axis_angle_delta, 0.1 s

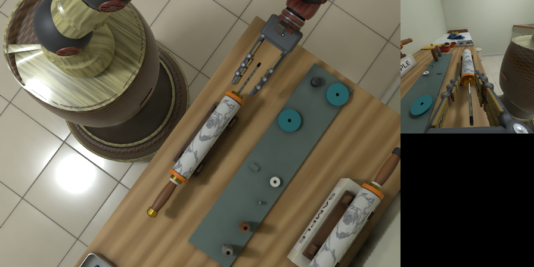R 423 169 104, -3 -93 -37, -100 4 -2, 38. Base. Camera 467 -99 1352, -6 7 -100, 83 56 -1

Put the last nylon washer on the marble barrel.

position: 1.6 -0.7 1.3; rotation: 0.56 -0.52 -0.65 7.3; gripper: 3.6
